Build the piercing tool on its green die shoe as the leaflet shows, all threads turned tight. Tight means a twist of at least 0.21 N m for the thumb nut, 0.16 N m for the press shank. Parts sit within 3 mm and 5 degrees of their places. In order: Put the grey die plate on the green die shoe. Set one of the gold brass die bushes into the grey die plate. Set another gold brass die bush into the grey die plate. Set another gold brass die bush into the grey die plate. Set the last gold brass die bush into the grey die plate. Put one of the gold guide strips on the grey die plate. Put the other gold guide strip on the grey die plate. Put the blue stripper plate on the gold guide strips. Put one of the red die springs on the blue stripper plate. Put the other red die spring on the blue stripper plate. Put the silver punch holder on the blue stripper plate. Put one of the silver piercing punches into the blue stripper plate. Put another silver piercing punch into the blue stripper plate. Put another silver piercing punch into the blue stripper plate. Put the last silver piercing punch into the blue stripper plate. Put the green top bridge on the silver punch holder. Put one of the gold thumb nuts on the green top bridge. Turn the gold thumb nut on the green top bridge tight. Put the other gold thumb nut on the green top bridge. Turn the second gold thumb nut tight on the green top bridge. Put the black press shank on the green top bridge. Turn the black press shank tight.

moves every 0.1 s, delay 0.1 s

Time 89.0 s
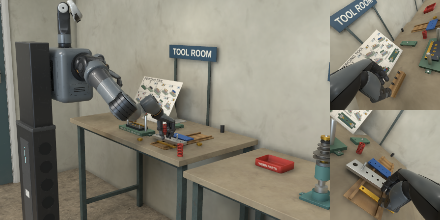C512 R501638726504600504577494563018t517530624i525564625m506564625r487540566e458579622 L418599871500600500402500479018t517470623i525436624m506436625r487460567e327582819

R497517507
R498520505
R500517502t500504500i500495500m500497500
R500512501t500506500i499493500m500495500
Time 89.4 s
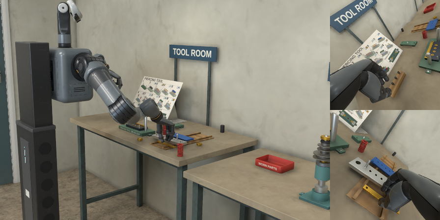C512 R500644728504600504577494563018t517530624i525564625m506564625r487540566e457584624 L419599871500600500402500479018t517470623i525436624m506436625r487460567e327582819

R500506500i499492500m500494500
R500503500t500500499i499494499m500495500
R500503500t500506498i500495498m500498499
R500502500499500501500t501513496i500494497m500496497r500500497
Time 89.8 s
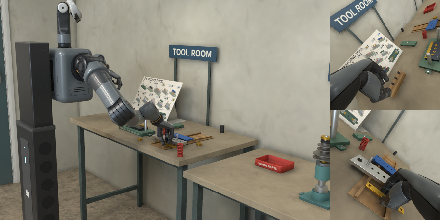C512 R500647729505600504577494563010t517532624i524559626m506559625r487540566e456586625 L418599871500600500402500479018t517470623i525436624m506436625r487460567e327582819

R499501499t502519494i499493497m500495497
Ri499492497r500500497
Ri499491497m500494497r500500497
Rt502516495r500500497
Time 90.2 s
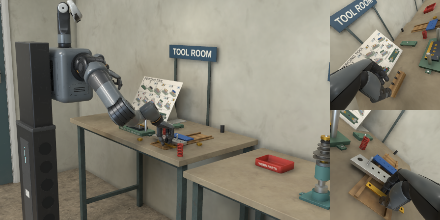C512 R500648729504600503577495563008t517534623i525558625m506559624r487540564e457586625 L418599871500600500402500479018t517470623i525436624m506436625r487460567e327582819

Rr500500497
hold
R500499500r500501497
R500494500
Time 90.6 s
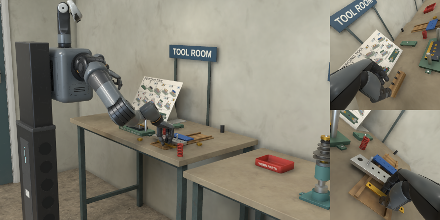C512 R500648729504600503577495563008t517534623i525558625m506559624r487540560e457586625 L418599871500600500402500479018t517470623i525436624m506436625r487460567e327582819

R500483501
R499472502r500501498
R495460507e513485499
R491453513
